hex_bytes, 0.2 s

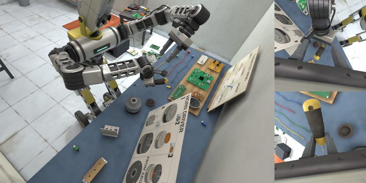R 153 626 594, 39 86 33, 5 34 -94, 25. L 175 427 581, -49 84 -23, -28 10 95, 60. Base. Camera 1538, 8 77 64, 99 -10 0

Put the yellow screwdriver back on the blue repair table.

81677E9C271568CA0BDFB7FA7F77F2800800800744800800800
